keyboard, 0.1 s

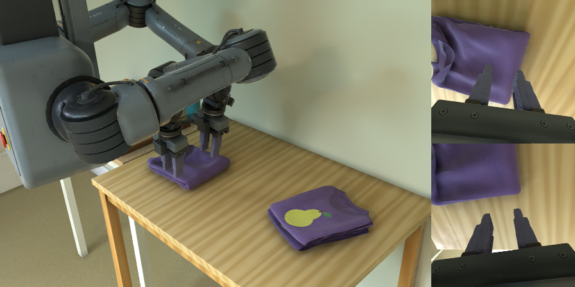R -159 695 1151, -4 99 16, 70 14 -70, 35. L -56 695 1252, -14 99 6, 70 15 -70, 35. Base. Camera 777, -3 47 88, 100 5 0

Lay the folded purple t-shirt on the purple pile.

R> d8 f3 w1 i1 j1 L> d7 f2 w2
